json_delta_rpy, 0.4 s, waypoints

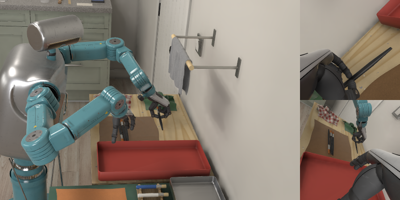R 402 -326 172, 0 0 -100, 57 83 -1, 96, tips 15 -12 123, 21 106 124, 4 106 125. L 610 -2 46, 0 0 -100, -100 1 0, 1, tips 18 -35 106, 19 -56 108, 6 -45 63. Base. Camera 262 -1662 1019, 15 87 -46, 99 -14 8

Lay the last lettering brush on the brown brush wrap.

{"right": {"position": {"x": 0.0, "y": 0.0, "z": 0.3}, "thumb": {"thumb_x": 0.0, "thumb_y": 0.1, "thumb_z": 0.0}}, "left": {"position": {"x": -148.6, "y": -31.6, "z": -3.7}, "rotation": {"roll": -0.1, "pitch": 0.4, "yaw": 2.8}, "grip": 0.00, "thumb": {"thumb_x": 0.8, "thumb_y": -3.3, "thumb_z": -1.6}, "index": {"index_x": 0.2, "index_y": 3.2, "index_z": -1.9}, "middle": {"middle_x": 0.0, "middle_y": 0.0, "middle_z": -0.1}}}
